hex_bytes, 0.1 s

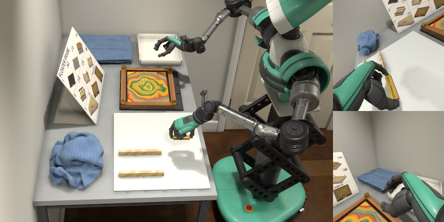R 39 1149 1890, -74 67 -9, -39 -31 87, 31, tips 15 24 124, 24 70 125, 6 70 125, -10 40 66, -21 39 59. L 143 1213 1332, -1 99 15, 100 -1 10, 45, tips 15 -4 125, 15 -84 125, 6 -45 63, -10 -42 56, -22 -42 51. Base. Camera 1300, 4 63 78, 100 -7 0

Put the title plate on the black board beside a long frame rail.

800800800800800800AB2800800800800800800800800800800800800800800800800800800800800800B058008008008008008008008008008008008008008008008507BE805
